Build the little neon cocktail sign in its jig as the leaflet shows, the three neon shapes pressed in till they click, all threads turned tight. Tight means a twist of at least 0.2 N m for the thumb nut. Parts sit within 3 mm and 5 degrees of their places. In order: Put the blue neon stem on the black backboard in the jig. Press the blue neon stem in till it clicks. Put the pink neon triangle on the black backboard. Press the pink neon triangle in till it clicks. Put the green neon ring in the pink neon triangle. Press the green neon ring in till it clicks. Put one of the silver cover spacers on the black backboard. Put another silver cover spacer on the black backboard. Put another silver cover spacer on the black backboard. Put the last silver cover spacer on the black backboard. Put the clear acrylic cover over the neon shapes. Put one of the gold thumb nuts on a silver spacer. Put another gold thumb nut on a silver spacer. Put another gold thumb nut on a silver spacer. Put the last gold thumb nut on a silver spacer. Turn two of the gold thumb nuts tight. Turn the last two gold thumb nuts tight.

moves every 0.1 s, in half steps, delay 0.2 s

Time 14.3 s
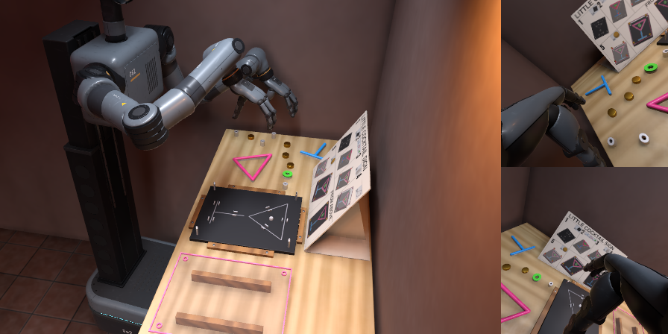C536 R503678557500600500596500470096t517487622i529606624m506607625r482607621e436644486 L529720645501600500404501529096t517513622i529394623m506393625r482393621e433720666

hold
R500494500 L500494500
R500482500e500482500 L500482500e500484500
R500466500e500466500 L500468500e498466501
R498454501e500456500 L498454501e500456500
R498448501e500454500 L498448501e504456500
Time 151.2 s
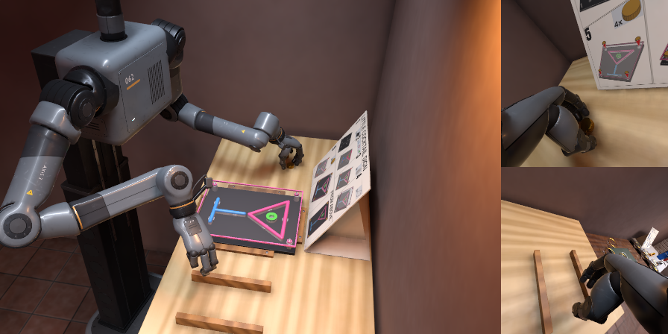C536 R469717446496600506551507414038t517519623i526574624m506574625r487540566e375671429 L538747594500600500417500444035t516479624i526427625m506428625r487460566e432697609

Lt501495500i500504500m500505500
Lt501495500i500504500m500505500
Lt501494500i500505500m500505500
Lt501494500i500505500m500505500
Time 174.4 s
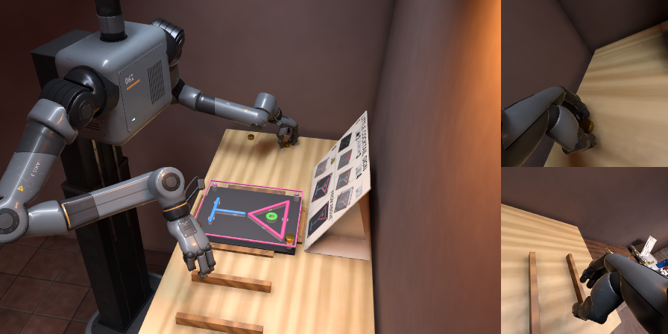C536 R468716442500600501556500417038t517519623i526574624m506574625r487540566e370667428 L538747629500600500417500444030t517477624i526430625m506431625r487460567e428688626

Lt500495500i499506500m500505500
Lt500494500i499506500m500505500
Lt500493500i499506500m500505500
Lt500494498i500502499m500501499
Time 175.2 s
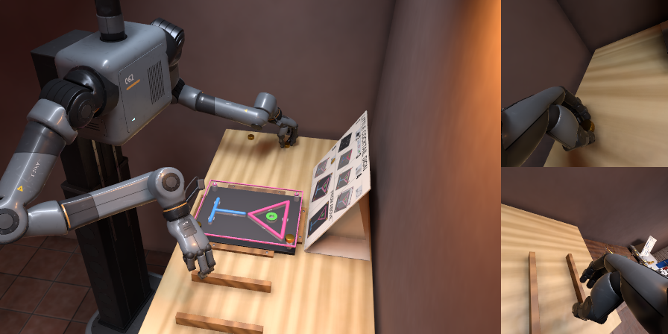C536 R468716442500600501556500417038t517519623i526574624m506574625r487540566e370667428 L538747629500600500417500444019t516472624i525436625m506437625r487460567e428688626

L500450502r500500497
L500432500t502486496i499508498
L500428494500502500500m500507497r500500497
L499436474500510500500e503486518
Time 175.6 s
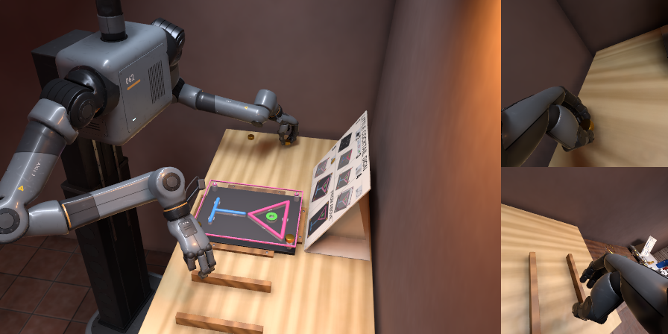C536 R468716443500600500556500417038t517519623i526574624m506574625r487540566e370667428 L538742629500600500417500444018t516471624i525436624m506437625r487460563e428688627

L500450450500518500500e505488516
L503472426500526500500r500499497e506496508
L504492408498534500500e510500502
L502500400500536500500e514502499
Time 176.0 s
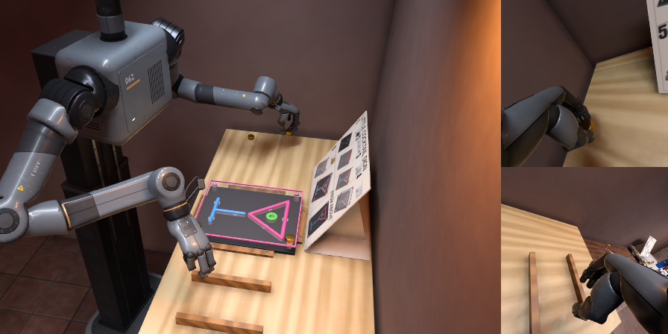C536 R468716443500600500556500417038t517519623i526574624m506574625r487540566e370667428 L538729623500600500413500450017t517471624i525436625m506437624r487460560e428685630

L502502398500536500500
L502502398498536500500r500499499
L502504400498536500500
L502502398498536500500
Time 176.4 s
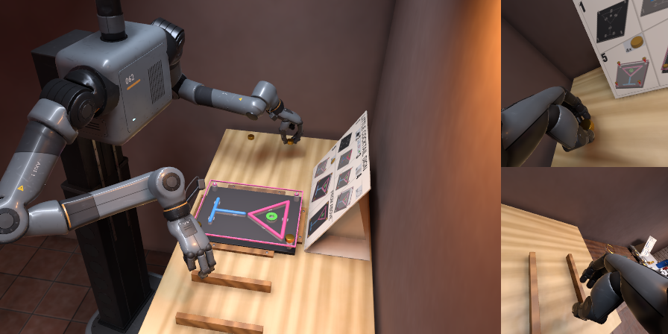C536 R468716442500600500556500417038t517519623i526574624m506574625r487540566e370667428 L539728602500600501404500473017t517471624i525436625m506437624r487459557e431686630

L502502398500536500500
L502502398500538500500
L502504396498538500500e548504488
L502504396498536500500e551504484
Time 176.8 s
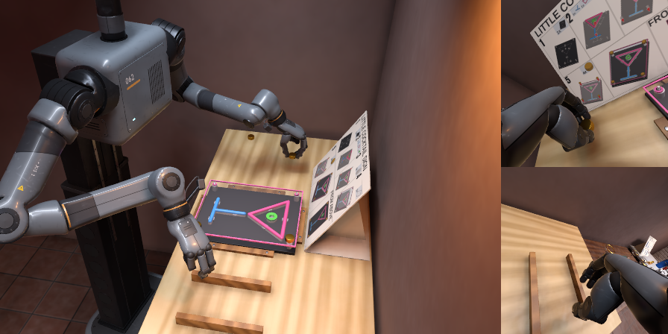C536 R468716443500600500556500417038t517519623i526574624m506574625r487540566e370667428 L539729580500600501400500500017t517471624i525436625m506437624r486458556e438688628

L504502398498534500500
L504502404498534500500
L501506414498530500500
L500514436498522500500
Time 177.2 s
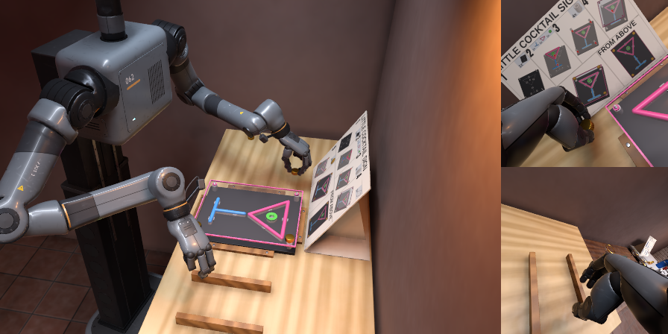C536 R468716443500600500556500417038t517519623i526574624m506574625r487540566e370667428 L540730555500600500405500530017t517471624i525436625m506437624r486458556e451689622

L500520460500514500500
L499514482
L500504494498502500500
hold
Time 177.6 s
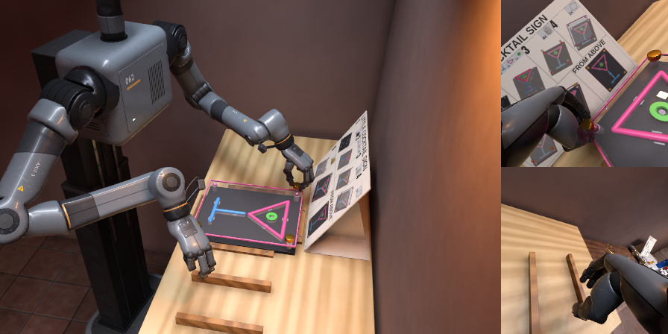C536 R468716442500600501556500417038t517519623i526574624m506574625r487540566e370667428 L540732544500600501410500543017t517471624i525436625m506437624r486458556e455690619

hold
hold
L500506500
L500514498
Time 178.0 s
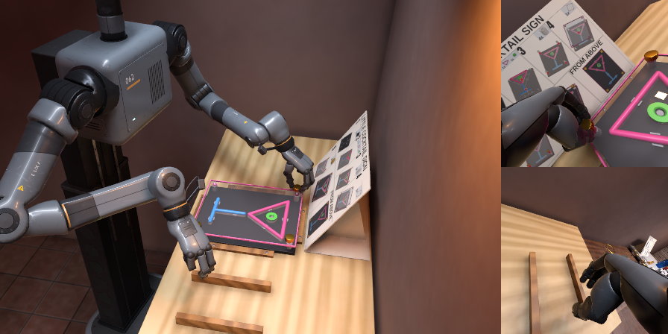C536 R468716443500600500556500417038t517519623i526574624m506574625r487540566e370667428 L540733543500600500410500544017t517471624i525436625m506437624r486458556e455690618

L498518498
L498518500
L500512502
hold
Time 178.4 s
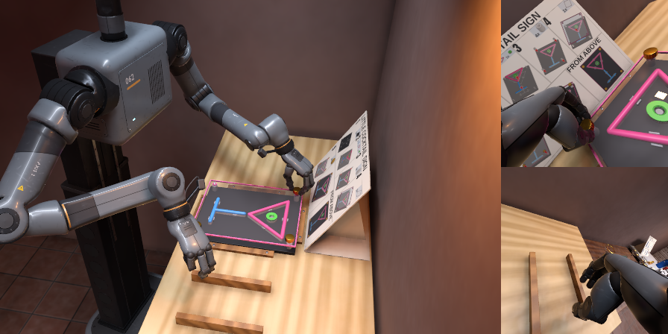C536 R468716442500600501556500417038t517519623i526574624m506574625r487540566e370667428 L540736543500600500410500544017t517471624i525436625m506437624r486458556e455691618

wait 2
Lt501490498i500506499m500505499
Lt500497499i500502499m500502499
Lt500501500i500499500m500499500
Lt500501500i500499500m500499500
Lt500502500i500498500m500498500
Lt500502500i500498500m500498500
Lt500505500i501494500m500494500r500501502
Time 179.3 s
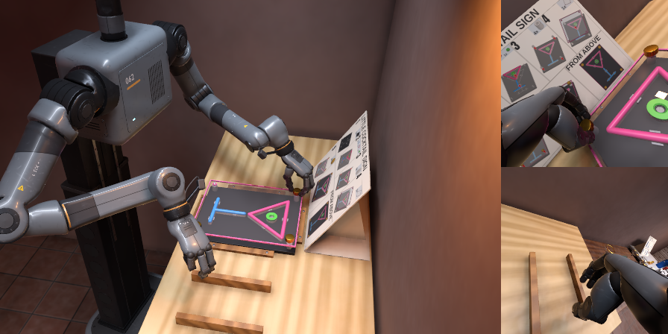C536 R468716443500600500556500417038t517519623i526574624m506574625r487540566e370667428 L540737543500600500410500544021t516473624i525435625m506435624r486458556e455691618

Lt500507500i501492500m500490500r500501505
L500500500m500492500r500501505
Lm500496500r500501506
Lr500501505
Lr500501504
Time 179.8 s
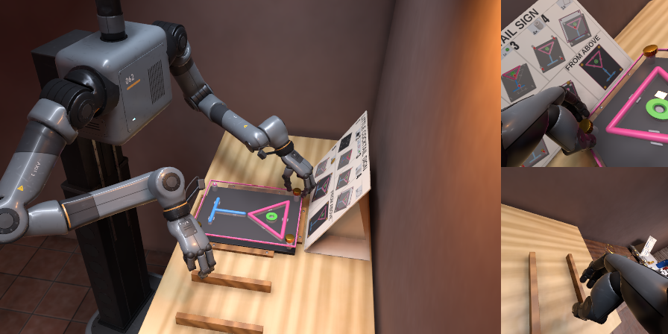C536 R468716442500600501556500417038t517519623i526574624m506574625r487540566e370667428 L540737543500600500410500544037t516480624i526427625m506426624r487459561e455691618

Lr500500503
hold
hold
hold
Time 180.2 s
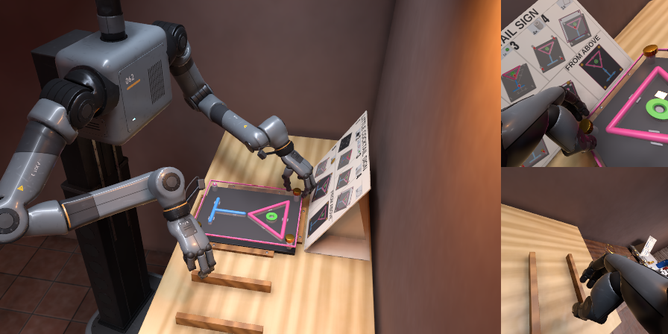C536 R468716442500600501556500417038t517519623i526574624m506574625r487540566e370667428 L540737543500600500410500544038t516480624i526426625m506426624r487460566e455691618

L496468508500496500500
L493442518500492500500
L484448545500480500500
L473472571502468500500
L467492585502462500500
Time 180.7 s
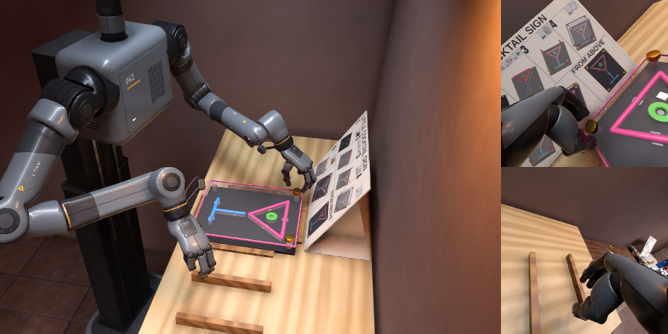C536 R468716442500600501556500417038t517519623i526574624m506574625r487540566e370667428 L539729545500600500408500540038t516481624i526426625m506426624r487460567e452690620

L467502587500460500500
L467506587500460500500
L467506589502460502500
L467506587502460502500e437488514
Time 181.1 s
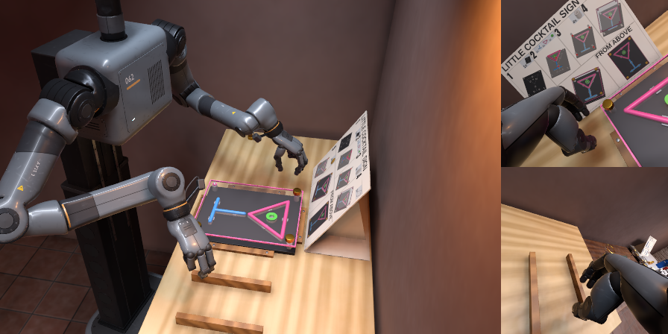C536 R468716443500600501556500417038t517519623i526574624m506574625r487540566e370667428 L533727561500600500401501516038t516481624i526426625m506426624r487460567e441690624

L467506587500460500500
L467508587500462500500
L467508587502462500500
L467506585502460500500
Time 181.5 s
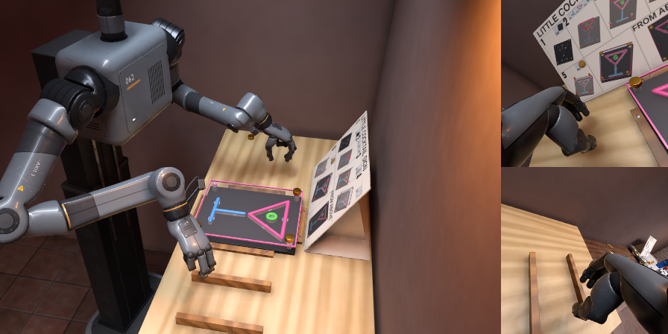C536 R468716442500600501556500417038t517519623i526574624m506574625r487540566e370667428 L526728580500600499401500487038t516481624i526426625m506426624r487460567e426687627

L469506585502460502500
L469506585502462502500
L469506585502462500500
L467506585500460500500e464490491
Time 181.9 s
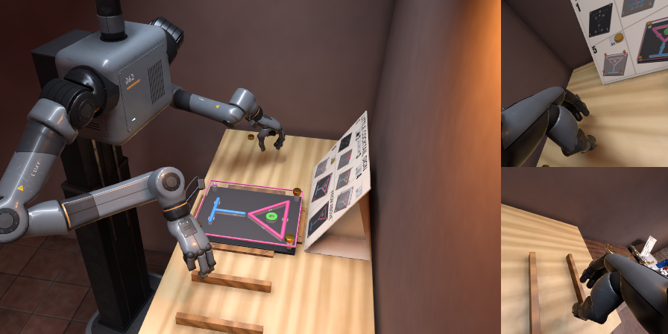C536 R468716442500600501556500417038t517519623i526574624m506574625r487540566e370667428 L519730599500600500409500459038t516481624i526426625m506426624r487460567e413685626

L467506585500460500500
L469506585502462500500
L469506585502462502500
L469506583502460502500
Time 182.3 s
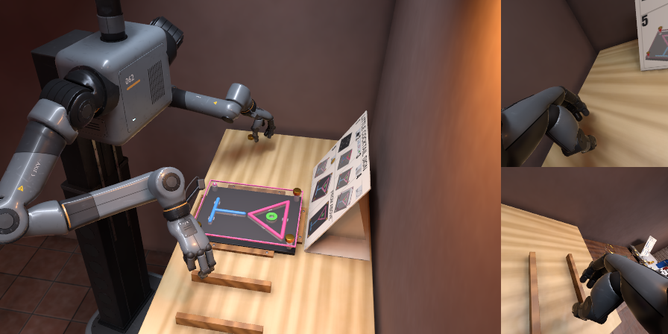C536 R468716443500600501556500417038t517519623i526574624m506574625r487540566e370667428 L511731620500600499427500432038t516481624i526426625m506426624r487460567e404683623

L469506581502462500500
L475506569502468500500e494498494
L480504551500476500500
L491502526500488500500
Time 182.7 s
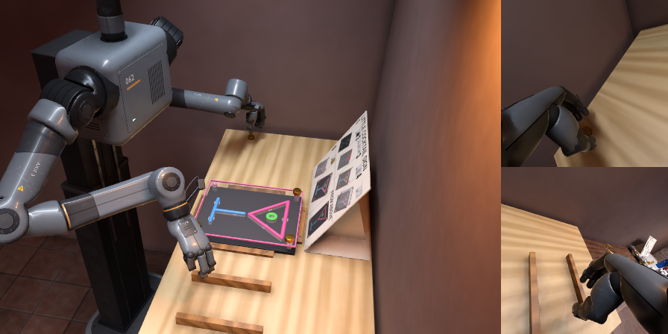C536 R468716442500600501556500417038t517519623i526574624m506574625r487540566e370667428 L506732636500600500446500416038t516481624i526426625m506426624r487460567e401683620

L498500508
hold
hold
L500500500
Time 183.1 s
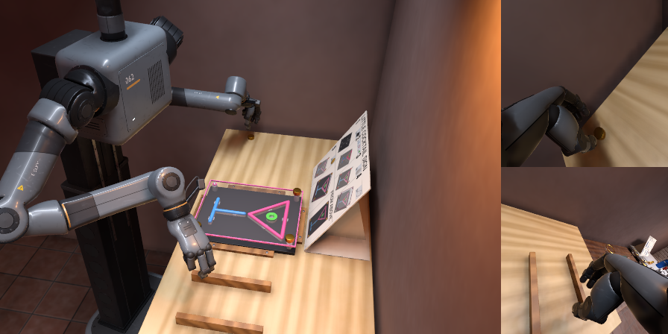C536 R468716443500600500556500417038t517519623i526574624m506574625r487540566e370667428 L503733643500600499456500410038t516481624i526426625m506426624r487460567e401683619

L500504500
L498524498
L498546496
L498556496
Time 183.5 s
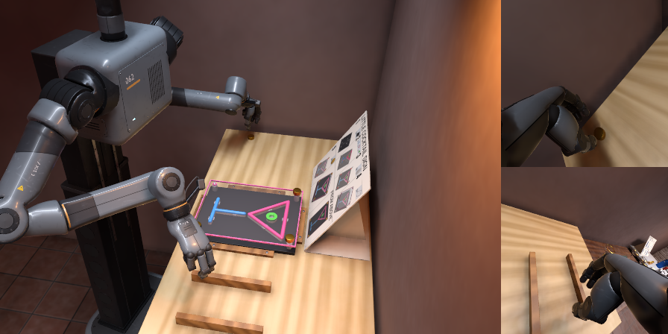C536 R468716443500600500556500417038t517519623i526574624m506574625r487540566e370667428 L503734643500600500456500410038t516481624i526426625m506426624r487460567e401683619

L498554498
L498542500e504504498
L500528500e504502502
L500514500
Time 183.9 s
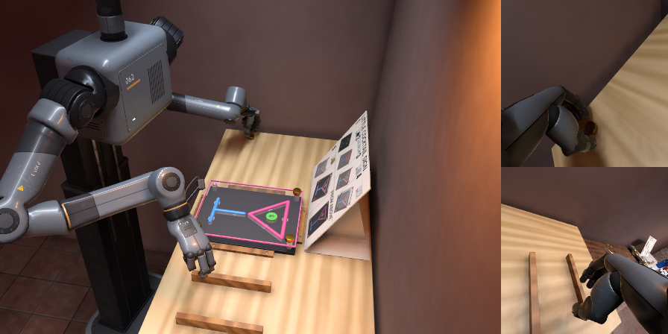C536 R468716442500600501556500417038t517519623i526574624m506574625r487540566e370667428 L503744642500600500456500410038t516481624i526426625m506426624r487460567e401684617

hold
Lt501500500
hold
Lt501497500i500502500m500503500
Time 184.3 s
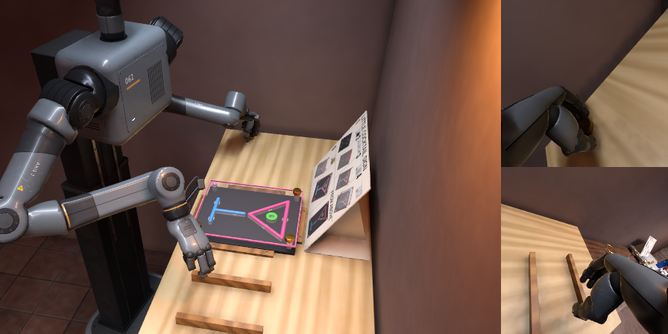C536 R468716442500600501556500417038t517519623i526574624m506574625r487540566e370667428 L503747642501600500456500410038t516480624i526426625m506426624r487460567e402685617

Lt500495500i500505500m500505500
hold
Lt500495500i500505500m500505500
Lt500495500i500505500m500505500
Lt501495500i500505500m500505500
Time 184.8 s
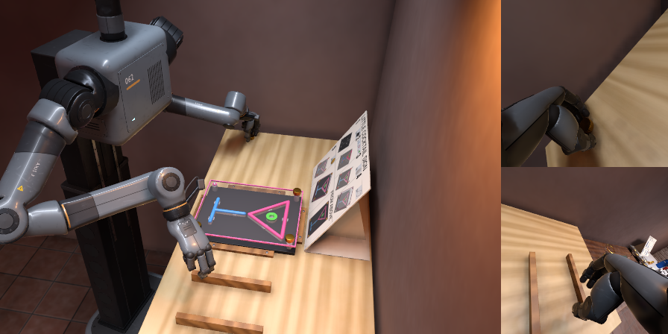C536 R468716442500600501556500417038t517519623i526574624m506574625r487540566e370667428 L503747642501600500456500410032t516478624i526429625m506430624r487460567e402685617

Lt501494500i499505500m500505500
Lt501494500i499506500m500505500
Lt500493500i499506500m500505500
Lt500495499i499506500m500503500
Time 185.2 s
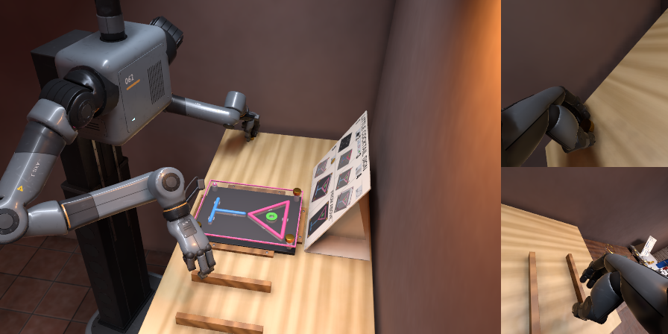C536 R468716442500600501556500417038t517519623i526574624m506574625r487540566e370667428 L503747642501600500456500410024t516475624i525434625m506435625r487460567e402685617

Lt501493498i500502499m500501499
Lt501488497i500504498m500503498r500500498
Lt502483495i500505497m500506497r500500497
Li500506498
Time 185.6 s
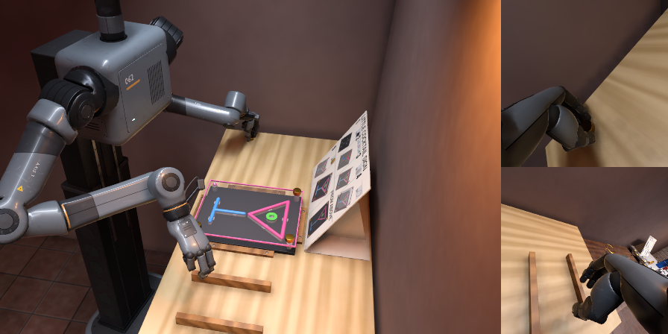C536 R468716442500600501556500417038t517519623i526574624m506574625r487540566e370667428 L503747642501600500456500410019t516474624i525438625m506438625r487460567e402685617

L500500502i499507498r500500497
L500476502r500500497
L500448502
L498430498r500500497
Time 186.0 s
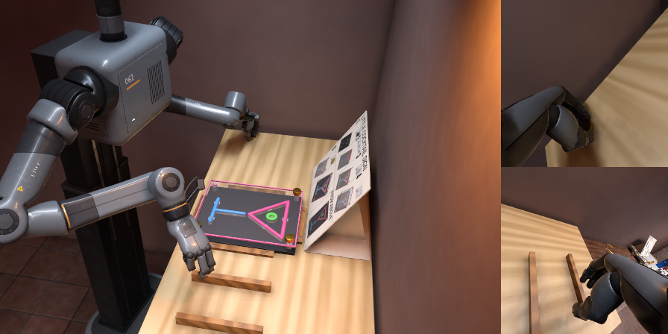C536 R468716442500600501556500417038t517519623i526574624m506574625r487540566e370667428 L503747642500600500456500410017t516471624i525437625m506438624r487459564e402685617

L496426490e494490510
L489436468e488492502
L480452447t502486497r500499497e482494489
L471476423e475496475
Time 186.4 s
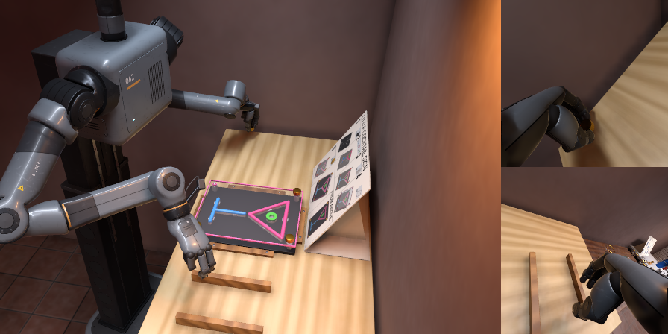C536 R468716442500600500556500417038t517519623i526574624m506574625r487540566e370667428 L502732641501600500456500410017t516471623i525437625m506438624r487459560e399682618

L466492405500502502500e476488489
L462502397e478484501
L460504397500502500500r500499499e480490495
L460506397500506500500e481496483
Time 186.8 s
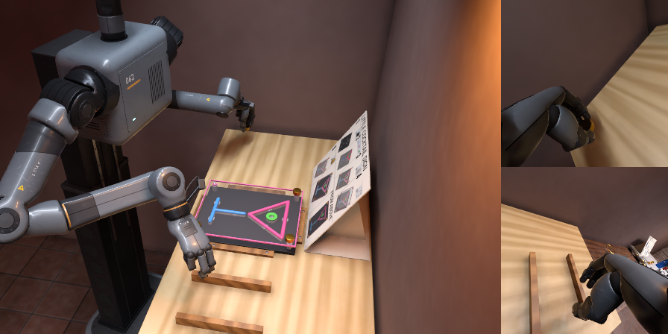C536 R468716442500600500556500417038t517519623i526574624m506574625r487540566e370667428 L496727623500600500455500411017t517471624i525437625m506438624r487458557e394680616

L462504397498510500500e483496481
L464504397498514502500e485494485
L464504397498520502500e490494492
L464506397498526500500e492494500
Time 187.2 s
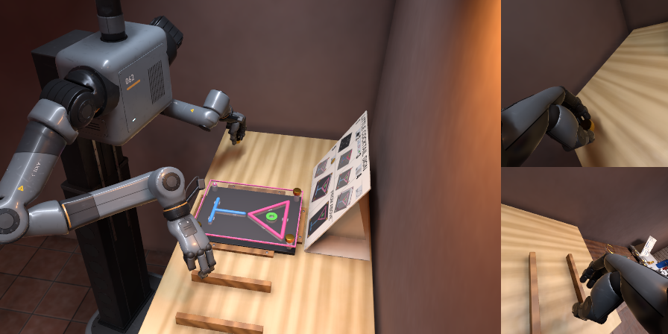C536 R468716443500600500556500417038t517519623i526574624m506574625r487540566e370667428 L488728604501600501452501413017t517471624i525437625m506438624r486458556e391679613

L464506397498530500500e496496504
L464504397500532500500e502500502
L464504399500534500500e508506500
L466506403498532502500e510510498
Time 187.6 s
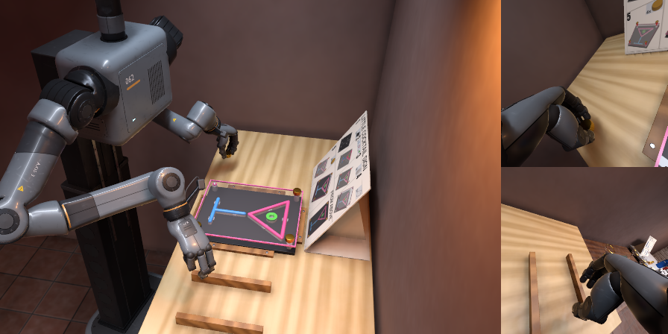C536 R468716442500600501556500417038t517519623i526574624m506574625r487540566e370667428 L480729582500600500437501422017t517471624i525437625m506438624r486458556e389678613

L469508413498530502500e512512494
L477516435498522500500e512512496
L484522459498514500500
L493516480
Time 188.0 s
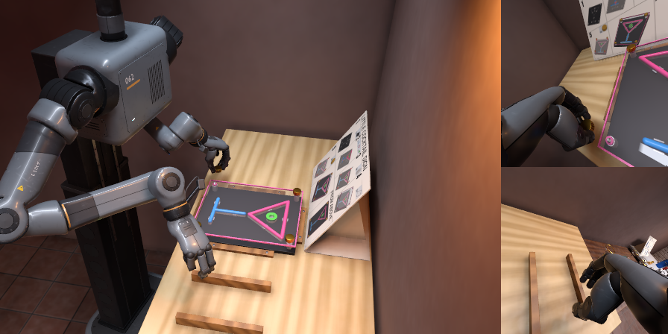C536 R468716442500600500556500417038t517519623i526574624m506574625r487540566e370667428 L473730562500600501421501439017t517471624i525437625m506438624r486458556e391680612

hold
hold
L500500500
hold
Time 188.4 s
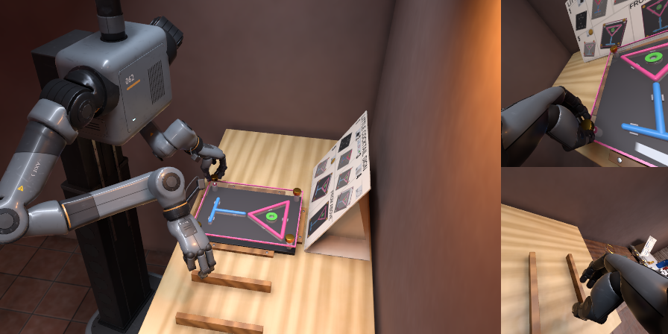C536 R468716443500600500556500417038t517519623i526574624m506574625r487540566e370667428 L471733556500600500417500444017t517471624i525437625m506438624r486458556e393682611

hold
L500506500
L502514498
L502518498
L500516500
L500510500
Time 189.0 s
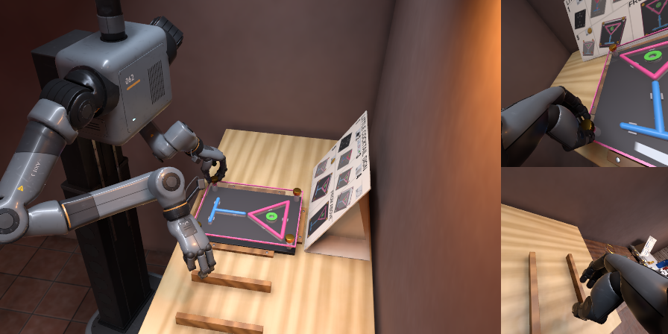C536 R468716443500600500556500417038t517519623i526574624m506574625r487540566e370667428 L471735556500600500417500444017t517471624i525437625m506438624r486458556e393682611

hold
hold
hold
hold
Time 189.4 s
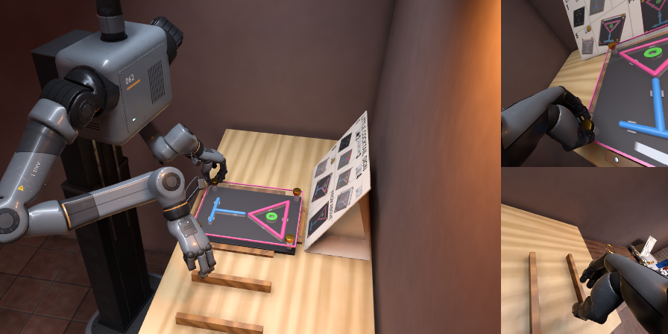C536 R468716443500600500556500417038t517519623i526574624m506574625r487540566e370667428 L471737556500600500417500444017t517471624i525437625m506438624r486458556e393682611

L500500500
Lt501490497i500506498m500505498
Lt500496499i500502499m500502499
L500502498t500501500i500499500m500499500
Lt500501500i500499500m500499500
Lt500502500i500498500m500498500
L500500500t500502500i500498500m500498500
Lt500505500i501494500m500494500r500501502
Lt501508500i501492500m500489500r500501505
Lt501506500m500491500r500500506
Lm500495500r500501505
